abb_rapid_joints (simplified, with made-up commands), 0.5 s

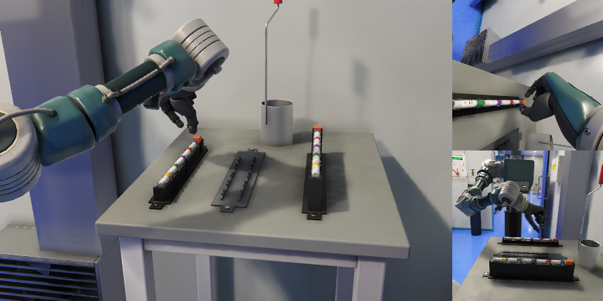R joints 52 20 -48 85 97 -83 -98, 509 82 965, 22 45 -87, -76 63 14, 9, tips 15 30 124, 15 65 125, 7 43 74, -9 40 66, -22 39 60. Torso joints 724. Base. Camera 626 -780 1214, -4 94 -33, 100 4 -3
MoveAbsJ [52.5,20.2,-48.5,85.5,97.4,-83.5,-97.7], v10, fine, tool0;
g_MoveTo 9.4;
Set_thumb [15.4,29.6,124.3];
Set_index [15.0,64.7,125.1];
Set_middle [6.6,43.2,73.9];
Set_ring [-9.5,40.4,65.8];
Set_little [-21.6,38.8,59.6];
Set_torso [723.6];
Set_base [0.0,0.0,0.0];

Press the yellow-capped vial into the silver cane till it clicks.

MoveAbsJ [42.9,31.7,-42.2,99.8,94.2,-71.8,-81.0], v150, fine, tool0;
g_MoveTo 9.3;
Set_thumb [15.5,29.4,124.3];
Set_index [15.2,64.0,125.0];
Set_middle [6.5,43.3,74.2];
Set_little [-21.3,39.2,59.2];
Set_base [0.0,0.1,0.0];
